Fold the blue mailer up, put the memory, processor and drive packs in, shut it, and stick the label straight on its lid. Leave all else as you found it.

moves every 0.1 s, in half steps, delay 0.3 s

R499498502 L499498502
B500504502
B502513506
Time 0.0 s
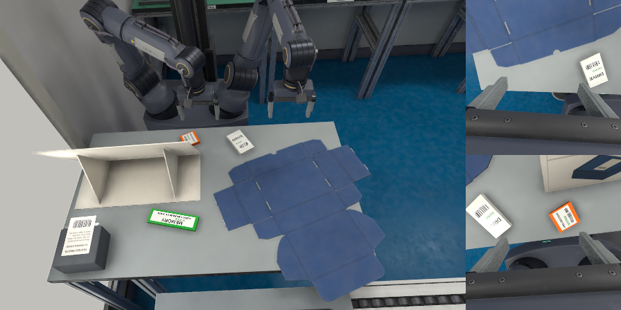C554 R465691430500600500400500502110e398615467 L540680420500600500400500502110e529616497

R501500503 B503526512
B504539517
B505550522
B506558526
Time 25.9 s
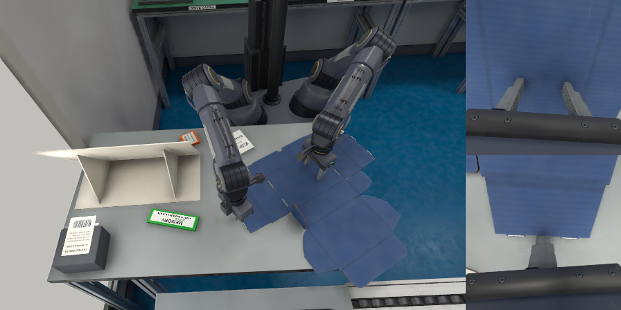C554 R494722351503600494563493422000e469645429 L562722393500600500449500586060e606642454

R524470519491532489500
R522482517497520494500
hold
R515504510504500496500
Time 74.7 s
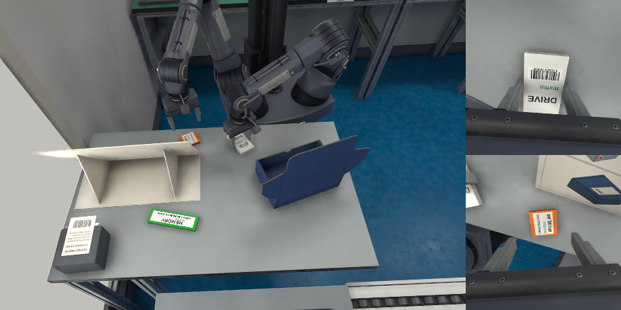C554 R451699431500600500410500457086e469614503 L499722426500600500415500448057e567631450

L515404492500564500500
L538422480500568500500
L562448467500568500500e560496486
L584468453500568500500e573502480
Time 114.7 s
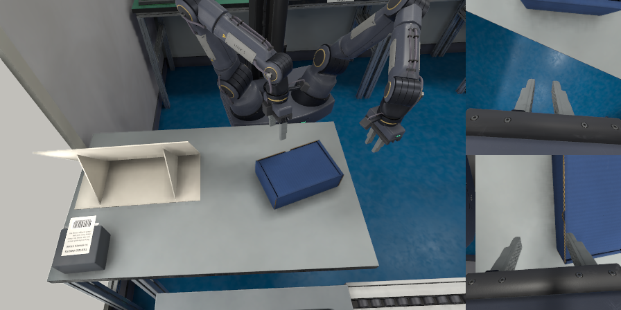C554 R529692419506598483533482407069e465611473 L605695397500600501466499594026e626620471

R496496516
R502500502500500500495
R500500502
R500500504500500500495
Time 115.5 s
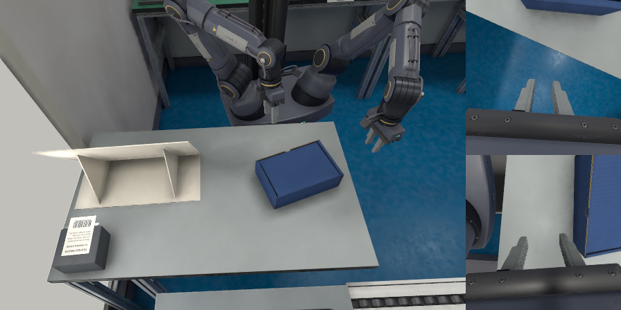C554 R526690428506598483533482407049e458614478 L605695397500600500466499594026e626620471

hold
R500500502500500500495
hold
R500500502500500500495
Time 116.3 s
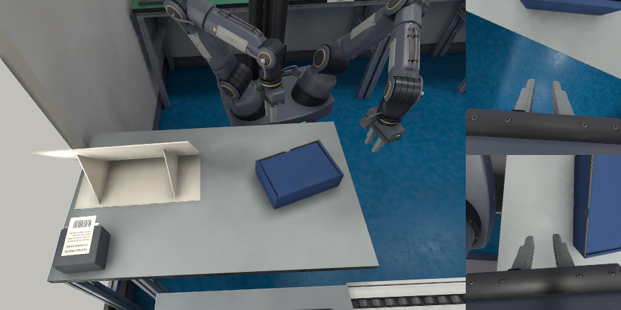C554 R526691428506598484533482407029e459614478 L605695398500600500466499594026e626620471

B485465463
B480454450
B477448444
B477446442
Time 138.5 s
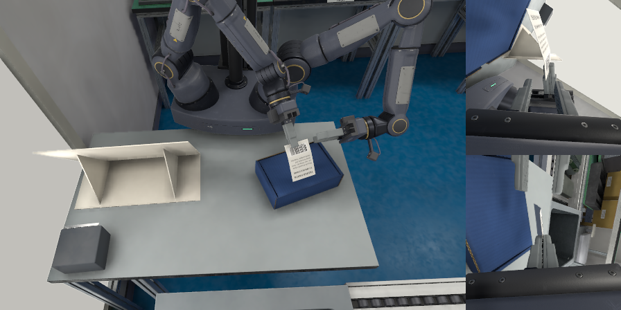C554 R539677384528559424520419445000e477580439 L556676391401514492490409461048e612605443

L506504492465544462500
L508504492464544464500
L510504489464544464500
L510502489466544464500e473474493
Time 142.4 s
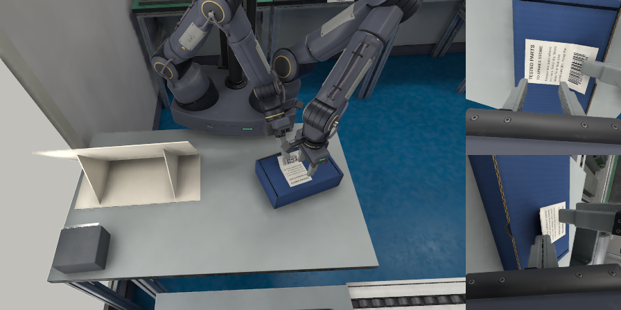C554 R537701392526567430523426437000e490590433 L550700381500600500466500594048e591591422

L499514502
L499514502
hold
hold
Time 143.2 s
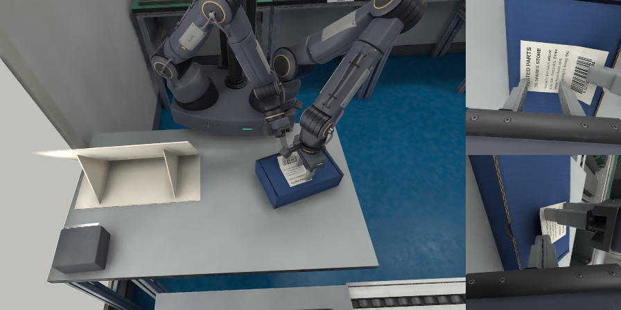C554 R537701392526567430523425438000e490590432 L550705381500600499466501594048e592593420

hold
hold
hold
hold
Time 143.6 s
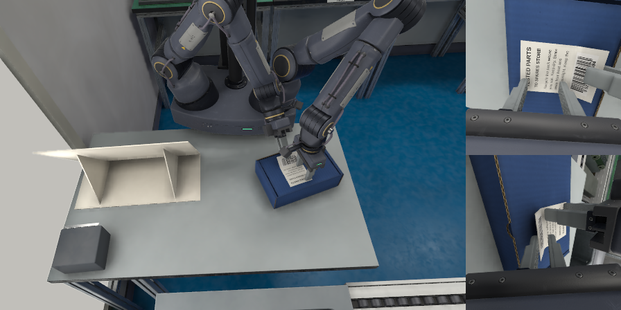C554 R537701392526567430524426438014e490590432 L550705381501600498466502594048e592592420

R497494503
R496490507
R486482516500500500516
R471470524
R446468516 L497504503
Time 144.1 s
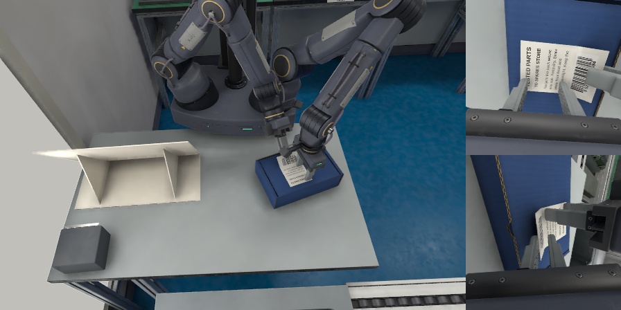C554 R536700392526567430524426438014e489589433 L550705381501600498466502594048e592592420

R420474496 L493490504
R405482477e435472490 L479484506
R400484473e430474485 L458488507
R404488474e431480483 L456504507
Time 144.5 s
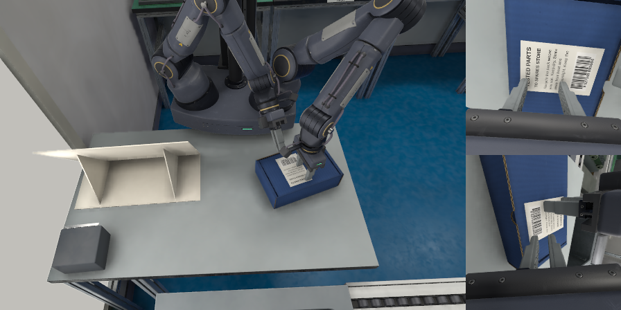C554 R529695396526567430524426438025e480583435 L550704381500600499466501594048e591592420

R415490477 L477520506
R438492485 L495522503
R469494494
L498502501
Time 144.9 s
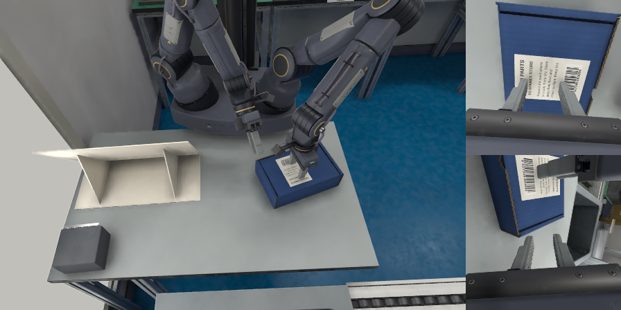C554 R509692390526567431524426437030e465579432 L543704382500600500466500594048e589593416

L496488499
L486482487
L473488474
L471506475e498524461
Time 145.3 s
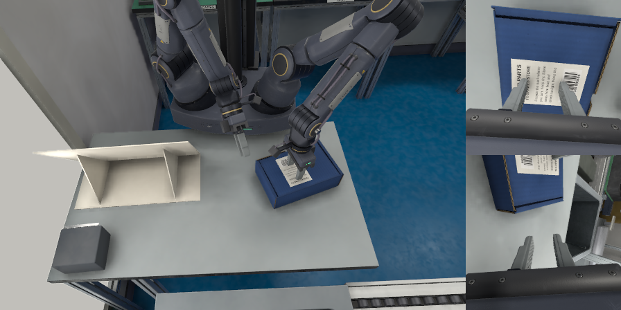C554 R503691388526567431524426437030e462578431 L543704382500600499466501594048e589593416

R499500502 L484522486
L495520497
hold
L498504507
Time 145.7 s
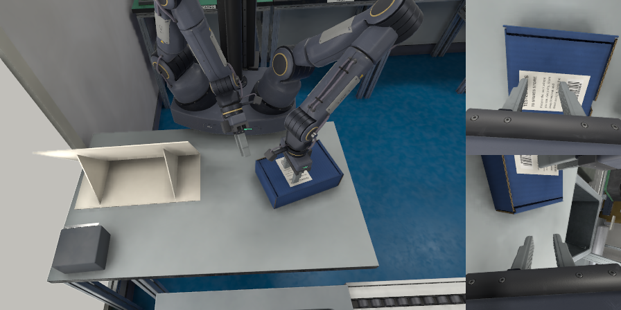C554 R503691388526567430524426437030e462578431 L538704377500600500466500594048e588597410

L497490511
L489484530
L481488553
L479504555
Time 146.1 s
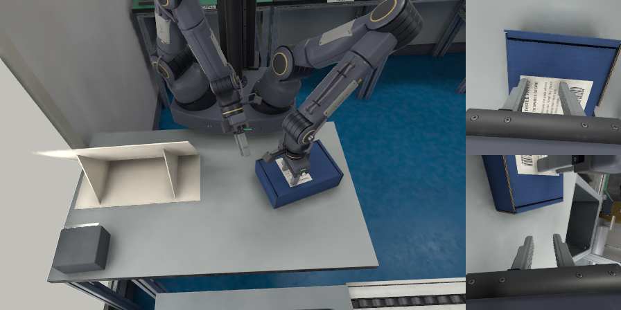C554 R503691388526567430524426437030e462578431 L538704377500600499466501594048e588596411

L489520530
L496522509
hold
L501500502
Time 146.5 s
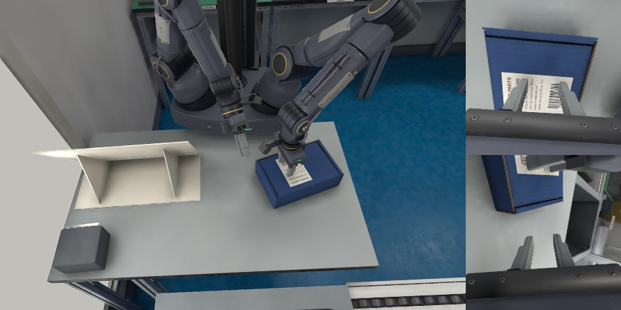C554 R503691388526567430524426438030e462578431 L535704385500600500466500594048e586594412

L504486501
L518482499
L539488498
L541504498e522502519
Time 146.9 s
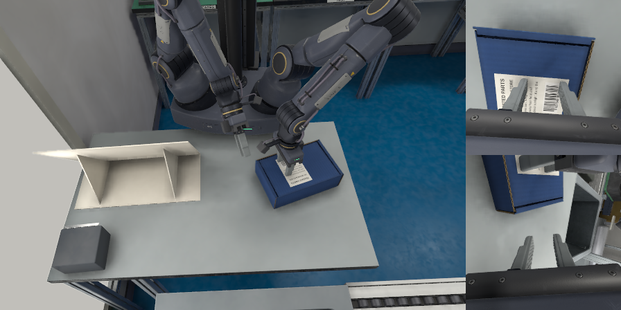C554 R503691388526567430524426437030e462578431 L535705385500600499466501594048e586593413

L520520499
L504522499
hold
L499502504
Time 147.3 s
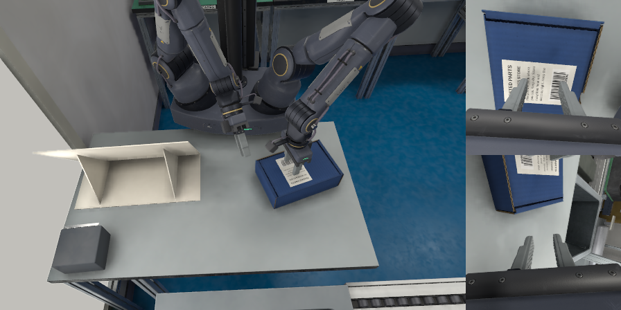C554 R503691388526567430524426438030e462578431 L542704385500600500466500594048e590593417

L502488508
L511482518
L523488531
L525504533
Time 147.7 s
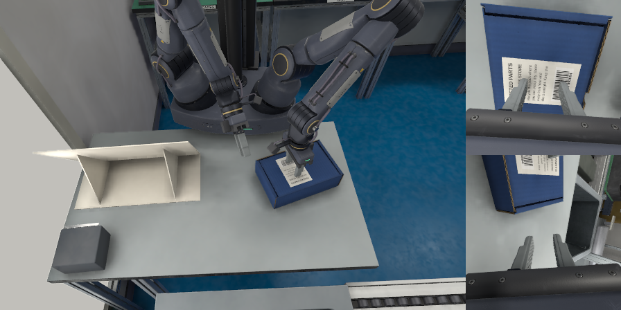C554 R503691388526567430524426437030e462578431 L542705385500600499466501594048e589592418

L513520519
L503522505
hold
hold
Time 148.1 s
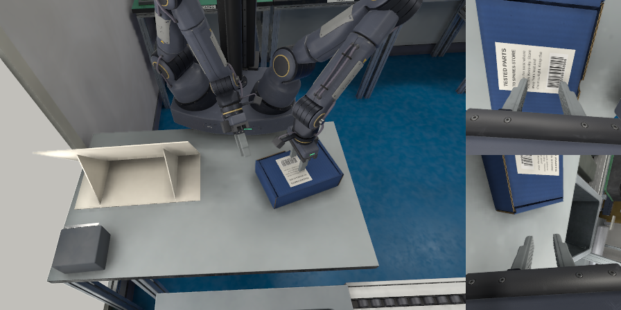C554 R503691388526567430524426438030e462578431 L546704390500600500466500594048e590590423

hold
hold
hold
L501476504
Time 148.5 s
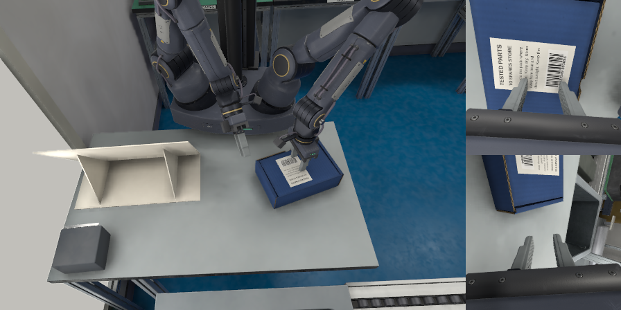C554 R503691388526567430524426438030e462578431 L546705390500600499466501594048e590590422

L510444506
L531424515
L556424524
L572436531
L581444532
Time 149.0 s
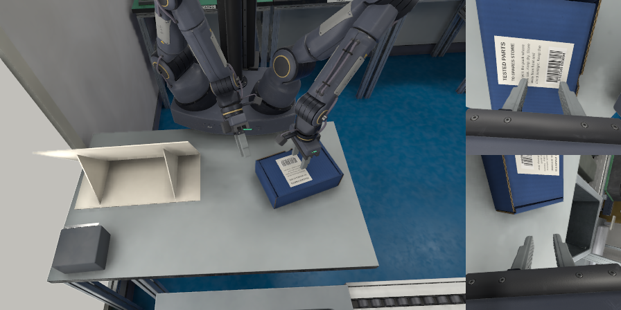C554 R503691388526567430524426437030e462578431 L548698390500600500466500594048e586583435

L575452532
L565460528
L540476516
hold
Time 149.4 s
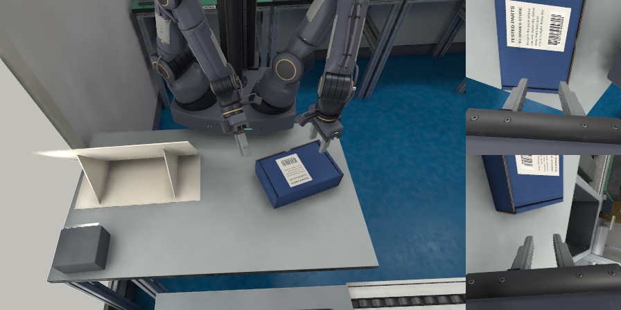C554 R503691388526567430524426438030e462578431 L564685396500600500465500594048e566572455

L501498502
hold
hold
hold
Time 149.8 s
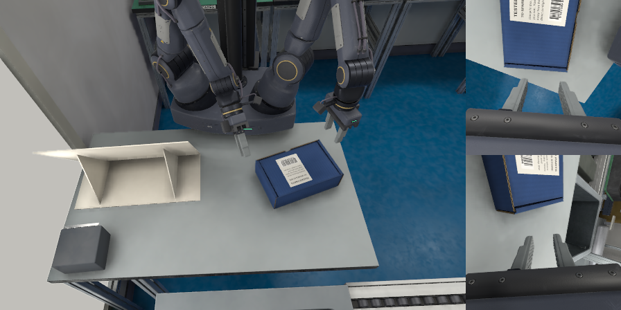C554 R503691388526567430524426438030e462578431 L571681399500600500466500594048e562571458

hold
hold
hold
hold
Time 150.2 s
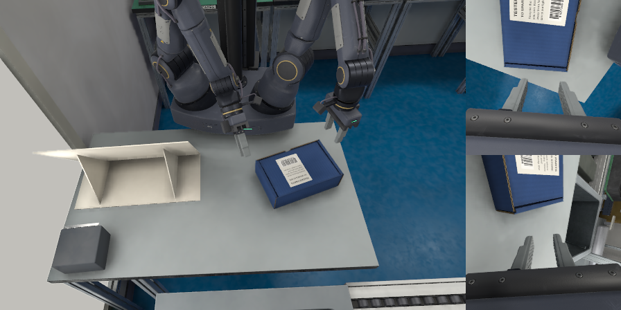C554 R503691388526567430524426438030e462578431 L571680399500600500466500594048e562571458

hold
hold
hold
hold
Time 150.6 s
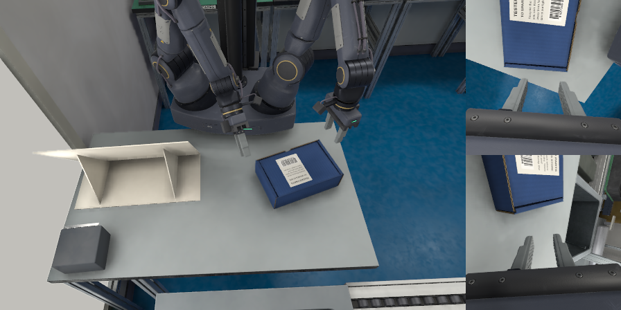C554 R503691388526567430524426438030e462578431 L571680399500600500466500594048e562571458

done
